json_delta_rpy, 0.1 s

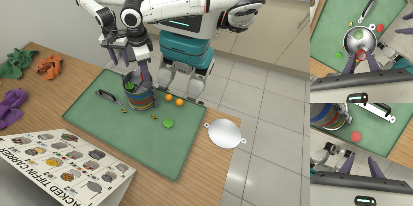R 339 -246 82, 0 0 -100, 26 -97 0, 55. L 427 -29 184, 0 1 -100, -71 -71 -1, 40. Base. Camera 782 253 679, -42 -30 -85, -47 88 -7

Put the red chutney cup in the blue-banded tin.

{"left": {"position": {"x": -0.2, "y": 0.0, "z": -4.6}, "grip": 0.29}}
